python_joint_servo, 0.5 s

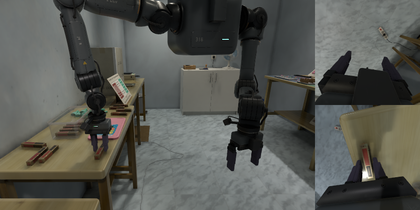R joints -33 106 -46 114 -10 -11 -61, 131 -532 23, 0 0 -100, -28 -96 1, 33. L joints 8 -6 -38 86 -1 -96 40, 390 -38 14, 0 0 -100, 0 -100 0, 94. Torso joints 440. Base. Camera 836 -485 408, -92 27 -29, 28 96 -1
right.servo_j([-0.579, 1.843, -0.808, 1.997, -0.171, -0.197, -1.060])
right.gripper.move(0.033)
left.servo_j([0.133, -0.108, -0.668, 1.510, -0.020, -1.681, 0.696])
left.gripper.move(0.094)
torso.move(0.440)
base.move(0.000, 0.000, 0.000)

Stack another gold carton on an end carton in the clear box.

right.servo_j([-0.580, 1.835, -0.805, 1.992, -0.174, -0.200, -1.065])
right.gripper.move(0.026)
